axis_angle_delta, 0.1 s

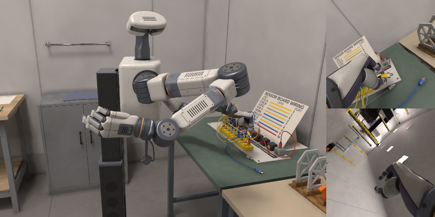R -99 -525 453, -76 60 25, -60 -79 8, 12, tips 15 28 125, 15 66 125, 6 44 74, -10 40 66, -22 39 59. L 594 20 178, 30 -6 -95, -94 -21 -28, 6, tips 16 -28 125, 17 -53 126, 6 -45 63, -10 -43 56, -22 -42 51. Base. Camera 58 -1311 710, 6 96 -29, 100 -7 0

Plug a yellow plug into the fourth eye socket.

right position: 0.0 0.0 0.0; gripper: 1.2; thumb: 0.0 0.0 0.0; index: 0.0 0.0 0.0; middle: 0.0 0.0 0.0; ring: 0.0 0.0 0.0; little: 0.0 0.0 0.0
left position: 1.6 2.8 1.9; rotation: 0.85 -0.01 -0.52 9.6; gripper: 0.0; thumb: 0.0 -1.1 -0.3; index: 0.2 1.1 -0.4; middle: 0.0 0.0 0.0; ring: 0.0 0.0 0.0; little: 0.1 0.1 0.1
base: 0.0 0.0 0.0
